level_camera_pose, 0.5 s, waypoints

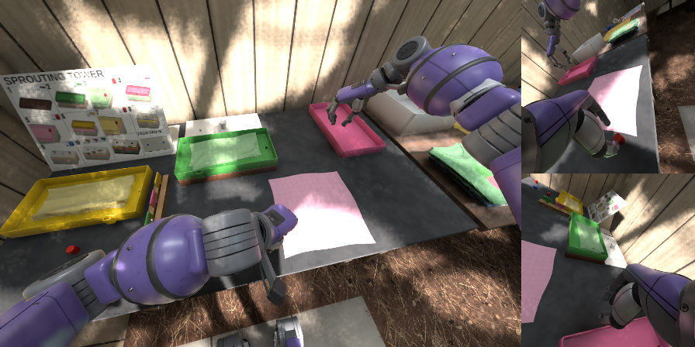R 267 348 507, 0 100 0, -92 0 38, 19, tips 15 30 124, 21 64 125, 4 64 125, -13 64 122. L 44 427 141, 0 100 0, -68 0 -73, 19, tips 15 -23 124, 15 -70 125, 6 -43 75, -10 -40 66. Base. Camera 480, 0 78 63, 100 0 0
R567587377500600500408500538019t500500500i500500500m500500500r500500500 L511607285500600500432500427019t500500500i500500500m500500500r500500500 B500500500

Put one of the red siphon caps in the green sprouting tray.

R567587377500600500408500539019 L511615285500600500432500426019
